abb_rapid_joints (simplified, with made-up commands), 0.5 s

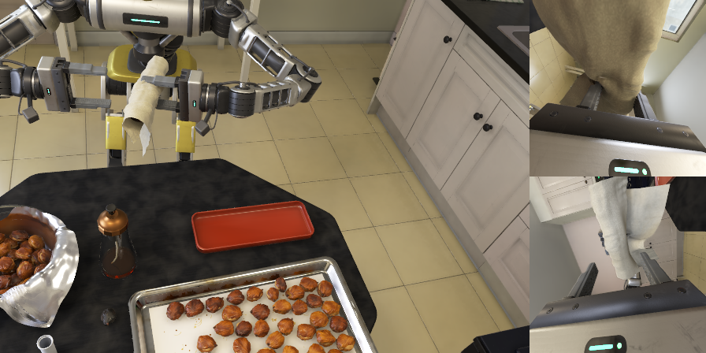R joints 54 49 -41 106 -39 51 -148, 431 -65 253, 1 100 1, 0 1 -100, 75. L joints 71 47 -60 99 -28 54 -156, 431 29 251, -14 -99 -5, 0 -5 100, 49. Torso joints 318. Camera 1271 108 893, -67 18 -72, 10 98 16
T_ROB_R: MoveAbsJ [54.5,49.4,-40.9,106.2,-38.6,51.1,-147.8], v10, fine, tool0;
T_ROB_R: g_MoveTo 75.3;
T_ROB_L: MoveAbsJ [71.0,46.5,-60.5,99.1,-28.0,53.6,-155.8], v10, fine, tool0;
T_ROB_L: g_MoveTo 49.1;
Set_torso [318.0];

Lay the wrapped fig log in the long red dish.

T_ROB_R: MoveAbsJ [52.7,55.3,-36.6,103.6,-32.1,58.1,-151.2], v150, fine, tool0;
T_ROB_L: MoveAbsJ [81.2,55.9,-67.4,94.6,-39.5,49.0,-142.6], v300, fine, tool0;
T_ROB_L: g_MoveTo 46.1;
Set_torso [319.4];
